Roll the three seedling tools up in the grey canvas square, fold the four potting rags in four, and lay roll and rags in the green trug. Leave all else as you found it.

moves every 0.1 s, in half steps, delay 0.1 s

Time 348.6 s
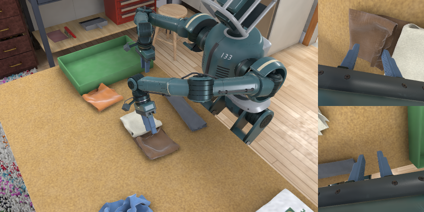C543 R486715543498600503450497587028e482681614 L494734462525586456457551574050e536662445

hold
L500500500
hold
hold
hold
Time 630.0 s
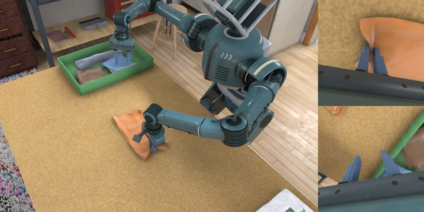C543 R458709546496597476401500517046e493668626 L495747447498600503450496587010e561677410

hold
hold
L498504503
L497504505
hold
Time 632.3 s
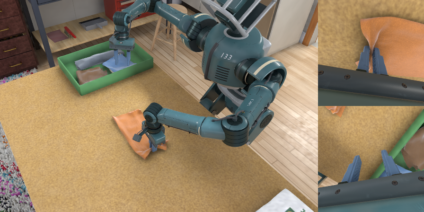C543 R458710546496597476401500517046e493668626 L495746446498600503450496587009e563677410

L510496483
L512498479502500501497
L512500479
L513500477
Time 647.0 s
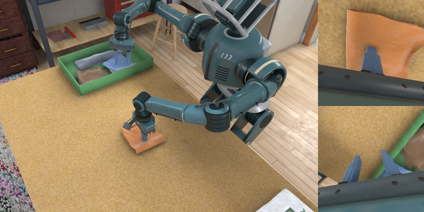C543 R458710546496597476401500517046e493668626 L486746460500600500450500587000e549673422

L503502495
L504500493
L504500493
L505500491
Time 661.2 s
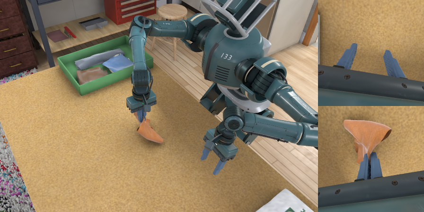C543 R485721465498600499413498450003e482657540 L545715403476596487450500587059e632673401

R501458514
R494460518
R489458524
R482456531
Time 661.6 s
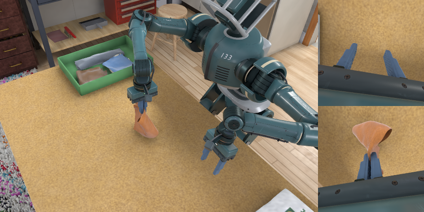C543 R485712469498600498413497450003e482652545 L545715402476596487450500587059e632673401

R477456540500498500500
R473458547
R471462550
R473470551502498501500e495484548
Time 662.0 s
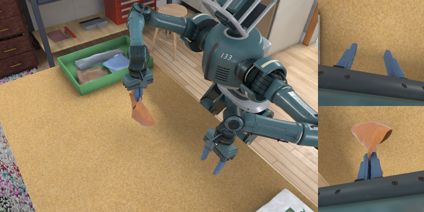C543 R480702477498600498414497449003e480648554 L545715402476596487450500587059e632673401

R472476548e498486547
R472482548
R471490546
R471492546500498500500
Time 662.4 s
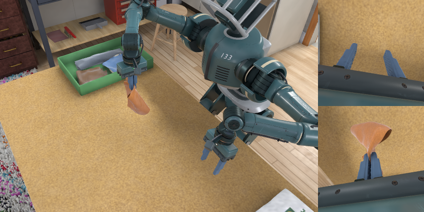C543 R473696489497600498414497448003e479646566 L545715403476596487450500587059e632674401

R469492545
R467492545
R467494545500498500500
R467494545
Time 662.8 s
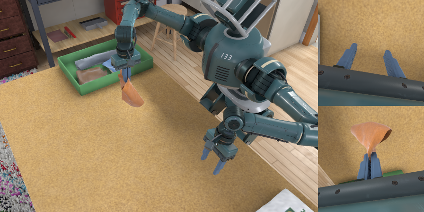C543 R466695499497600498415497448003e478647576 L545715403476596487450500587059e632674401

R464494546
R461496547
R461496547500498500500e503502534
R460498549
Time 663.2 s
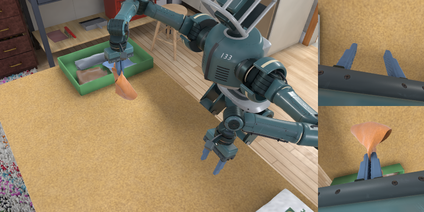C543 R458694509497600498415496447003e478649584 L545715402476596487450500587059e632674401

R459498548
R459498548
R461498544500498500500
R475500527
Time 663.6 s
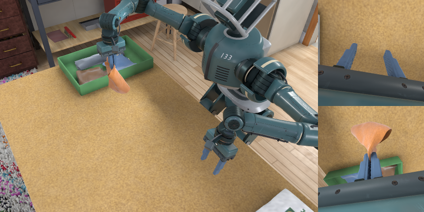C543 R450693519497600498416496446003e478650589 L545715403476596487450500587059e632674401

R492500509
R500500500502500501500
hold
hold
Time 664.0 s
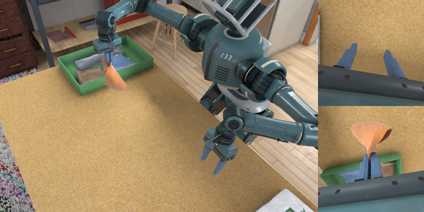C543 R447693522497600498416497446003e478651591 L545715402476596487450500587059e632674401

E490500
E465501
E432502
E405503
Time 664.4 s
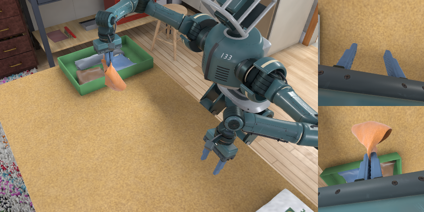C543 R447693522497600498416497446003e478651591 L545715403476596487450500587059e632674401

E393503
E402503
E430502
hold
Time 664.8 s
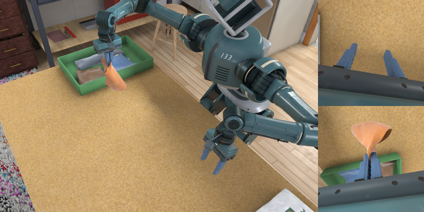C543 R447693522497600498416497446003e478651591 L545715403476596487450500587059e632674401

hold
hold
hold
hold
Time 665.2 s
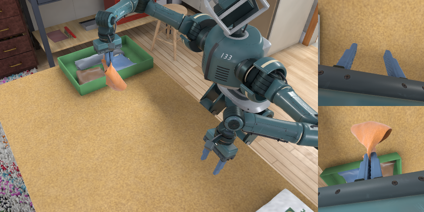C543 R447693522497600498416497446003e478651591 L545715403476596487450500587059e632674401

hold
hold
hold
R489498535
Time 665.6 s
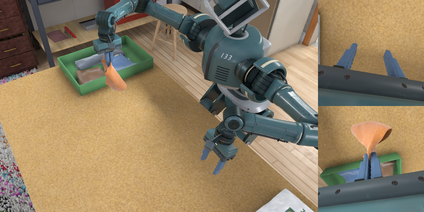C543 R447693522497600498416497446003e478651591 L545715403476596487450500587059e632674401

R477498570498498500500
R472498582
R474498578e516510551
R475498572e517508545
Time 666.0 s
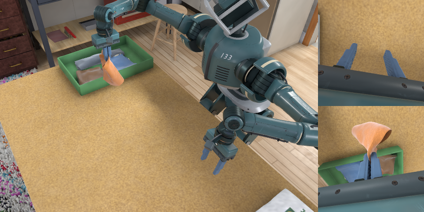C543 R442693536497600497417496445003e481654603 L545715403476596487450500587059e632673401

R475500570500498502500e515512541
R475500564e512512533
R476500560
R476500554
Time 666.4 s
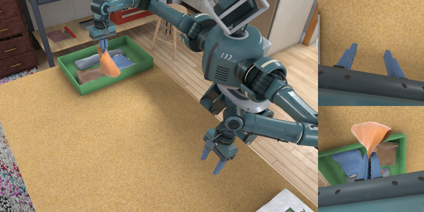C543 R437693549496600497417495444003e484656609 L545715403476596487450500587059e632673401

R476500550500498500500
R475500546500498502500
R475502544
R475502542
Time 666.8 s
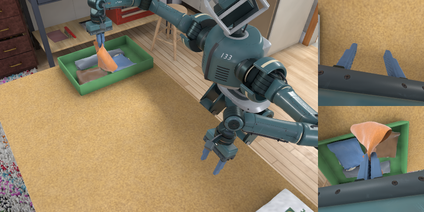C543 R431693562496600497418495444003e486659614 L545715403476596487450500587059e632673401

R475504540
R477504538498500502500
R480506534
R486506525
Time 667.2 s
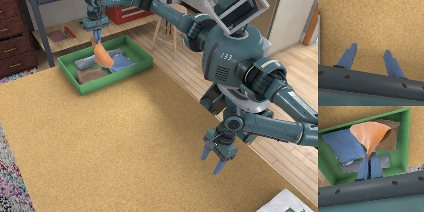C543 R427693569495600497418494444003e486660616 L545715402476596487450500587059e632673401

R489508517
R493508511
R495512508
R496516504
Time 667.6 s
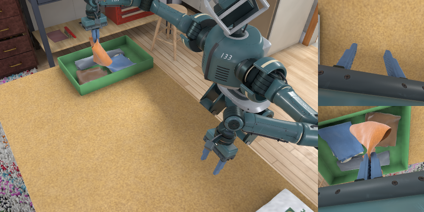C543 R424695574495600496418493444003e487661617 L545715403476596487450500587059e632673401

R498518504
R498522502
R498524502
R498526502
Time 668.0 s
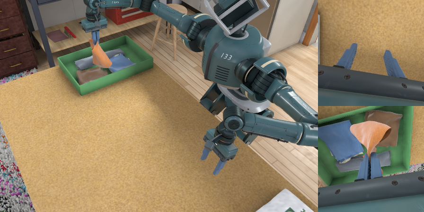C543 R423700575495600496418493444003e487663618 L545715403476596487450500587059e632673401

R500526502
R500518500
hold
hold
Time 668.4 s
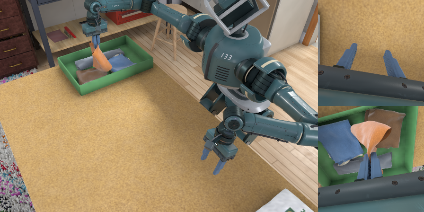C543 R423704575495600496418494444003e487665618 L545715403476596487450500587059e632673401

hold
hold
hold
R500498500
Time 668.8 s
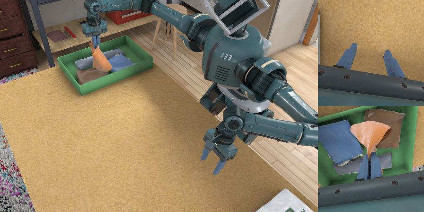C543 R423704575495600496418493444003e487665618 L545715403476596487450500587059e632673401

hold
hold
hold
hold
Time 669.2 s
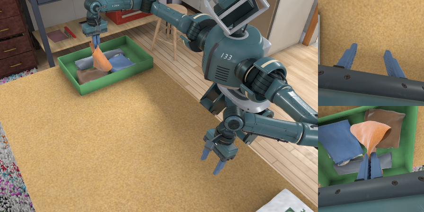C543 R423704575495600496418493444003e487665618 L545715403476596487450500587059e632673401

hold
R498506500
R498512500
R496516500e498498498
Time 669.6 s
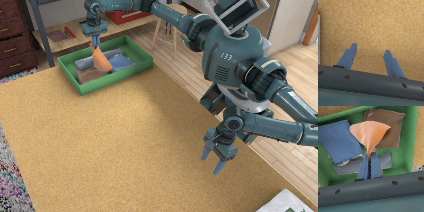C543 R423705575495600496418493444003e487665618 L545715403476596487450500587059e632673401

R496516498500500498500e496496494
R494514496
R494516496502500498500
R494516494
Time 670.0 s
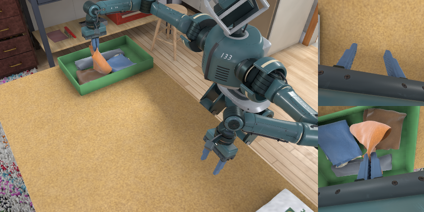C543 R422708574496600496418494444003e487665618 L545715403476596487450500587059e632673401

R491516493502500498500
R489516493502500496500
R487516491504500496500
R487516491
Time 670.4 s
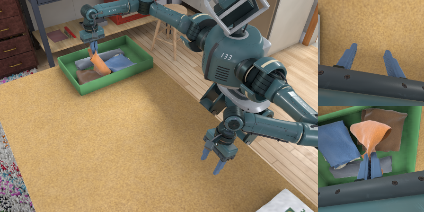C543 R420712573498600498417498444003e484665615 L545715403476596487450500587059e632673401

R487516491502500498500
R487518489502500496500
R485520489
R485520489502500498500
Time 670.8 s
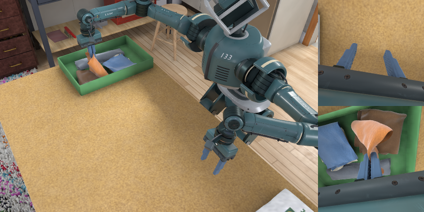C543 R417716571501600500417501444003e482665610 L545715403476596487450500587059e632673401

R485520489502500498500
R485522487502500498500
R485522489502500498500
R490512495
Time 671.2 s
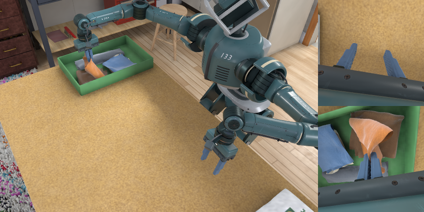C543 R413721568503600502417503444003e478667603 L545715403476596487450500587059e632673401

R496502498
R500500500
hold
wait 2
R492510495
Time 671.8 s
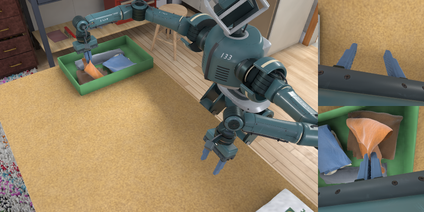C543 R413721568503600502417503444003e478667602 L545715403476596487450500587059e632673401

R481522487502500498500
R479526484
R481524483
R483522487
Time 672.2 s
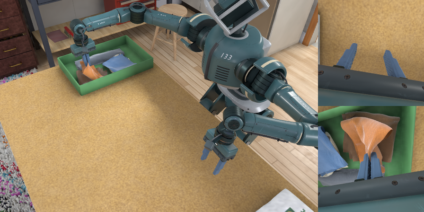C543 R409726565504600503417505444003e475669595 L545715402476596487450500587059e632673401

R483522487
R483522489
R485520491
R487518491
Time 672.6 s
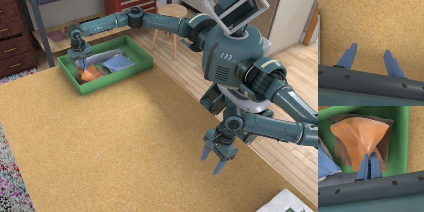C543 R406730563504600502417505444003e473671590 L545715403476596487450500587059e632673401

R487518491
R487518491
R487518491
R489516493
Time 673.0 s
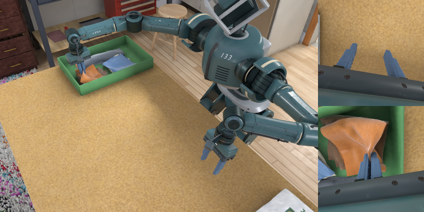C543 R403735560504600502417505444003e472675583 L545715403476596487450500587059e632673401

R492514495
R496508498
hold
hold
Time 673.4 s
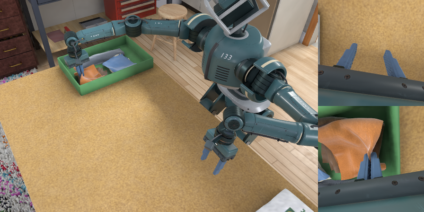C543 R401737559504600502417504444003e471677580 L545715402476596487450500587059e632673401

hold
hold
R500500500500500500529
hold
R498500500
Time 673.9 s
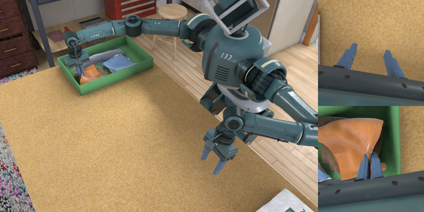C543 R401737559504600502417504444013e471677580 L545715403476596487450500587059e632673401

hold
hold
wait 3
R500498500
hold
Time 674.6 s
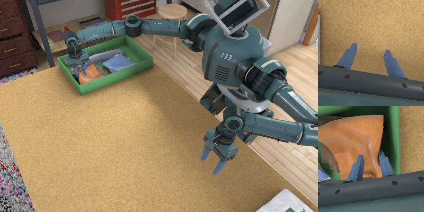C543 R401737560504600502417504444032e471677579 L545715403476596487450500587059e632673401

R500498500
R500498500
R500496500
R500490500
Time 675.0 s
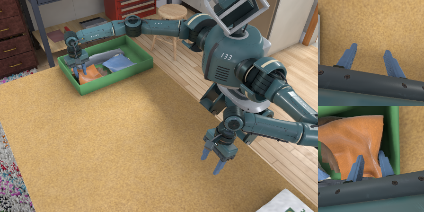C543 R401737560504600502417504444032e471676579 L545715403476596487450500587059e632673401

R502484500498500502500
R502478500
R500472502498500502500
R502470500498500502500
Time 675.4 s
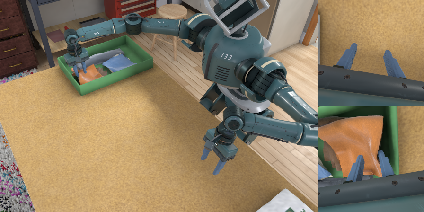C543 R401733560503600502417503444032e472674582 L545715403476596487450500587059e632673401

R504466502498500504500
R506460502496500504500
R506456500496500504500
R508454499496500504500
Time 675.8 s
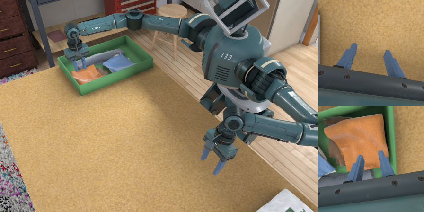C543 R402725560500600499417499444032e473669588 L545715403476596487450500587059e632673401

R510454501498500504500
R508468499
R502490500
hold
